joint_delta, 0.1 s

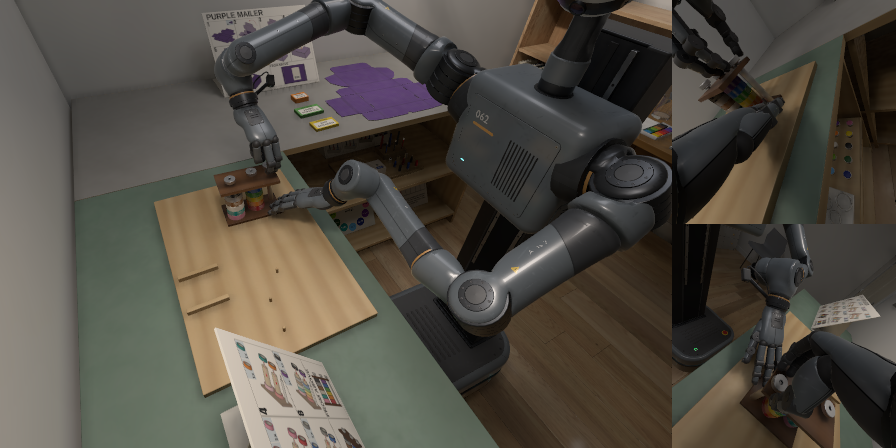R joints 97 88 -101 93 146 -74 -87, 520 -325 143, 1 0 -100, -13 99 0, 35, tips 16 21 124, 26 73 125, 6 73 125, -13 40 66. L joints 58 14 -78 101 25 -66 56, 447 -220 6, 4 -5 -100, -70 72 -6, 28, tips 58 -103 74, 33 -143 96, 6 -153 102, -22 -144 97. Torso joints 572. Base. Camera 708 387 660, -34 -62 -71, -90 44 5

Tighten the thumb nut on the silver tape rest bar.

R506501507494501486507499t500500500i500500500m500500500r500500500 L509490501480543488483485t501500500i500499500m499517515r500500500 B500500500
